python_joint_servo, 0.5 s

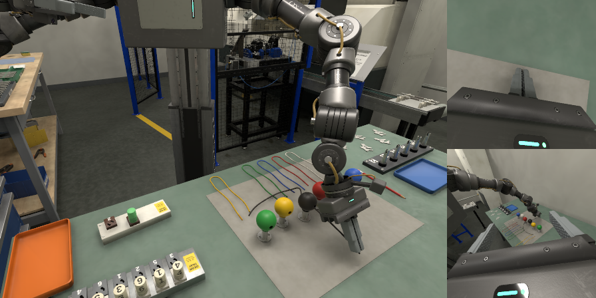R joints 54 48 -34 124 -49 21 -106, 454 -102 507, 3 98 -18, 100 -1 10, 110. L joints 66 42 -110 58 -29 -26 -39, 645 526 44, 47 33 -82, 57 -82 0, 3. Torso joints 886. Camera 1060 259 513, -87 -7 -49, -9 100 0
right.servo_j([0.940, 0.838, -0.588, 2.157, -0.853, 0.373, -1.843])
right.gripper.move(0.110)
left.servo_j([1.145, 0.728, -1.914, 1.006, -0.500, -0.451, -0.687])
left.gripper.move(0.003)
torso.move(0.886)

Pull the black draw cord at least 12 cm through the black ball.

right.servo_j([0.940, 0.837, -0.588, 2.156, -0.853, 0.374, -1.844])
left.servo_j([1.075, 0.631, -1.927, 0.768, -0.398, -0.354, -0.744])
left.gripper.move(0.000)
